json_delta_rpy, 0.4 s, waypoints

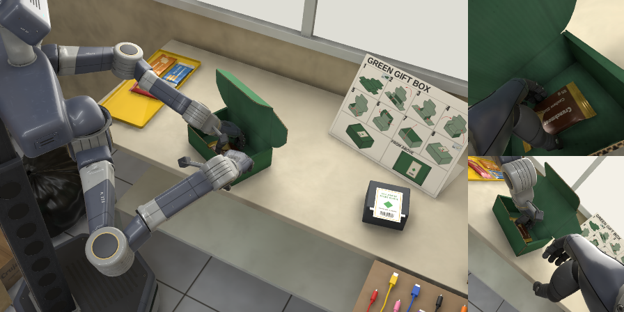R 397 -385 166, 17 12 -98, 80 56 21, 47, tips 15 16 124, 21 78 125, 4 78 125, -13 78 121, -28 80 109. L 545 -176 18, 0 0 -100, -100 0 0, 82, tips 15 3 124, 21 -94 125, 4 -94 125, -13 -95 122, -27 -89 108. Base. Camera -214 -1194 1263, 43 56 -71, 80 -59 2

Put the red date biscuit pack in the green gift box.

{"right": {"position": {"x": 0.1, "y": 0.0, "z": 0.0}, "grip": 0.48, "thumb": {"thumb_x": 0.0, "thumb_y": 0.6, "thumb_z": 0.1}, "index": {"index_x": -0.3, "index_y": -0.1, "index_z": 0.0}, "middle": {"middle_x": 0.9, "middle_y": -0.4, "middle_z": -0.1}, "ring": {"ring_x": 0.3, "ring_y": 0.4, "ring_z": -0.1}, "little": {"little_x": -0.2, "little_y": -0.7, "little_z": -0.2}}, "left": {"position": {"x": 0.5, "y": -0.1, "z": 4.1}, "grip": 0.89, "thumb": {"thumb_x": 0.0, "thumb_y": 0.4, "thumb_z": 0.0}, "index": {"index_x": 0.0, "index_y": -2.9, "index_z": -0.2}, "middle": {"middle_x": 0.0, "middle_y": -2.7, "middle_z": -0.1}, "ring": {"ring_x": 0.0, "ring_y": -2.7, "ring_z": -0.1}, "little": {"little_x": -0.4, "little_y": -8.9, "little_z": -2.6}}}
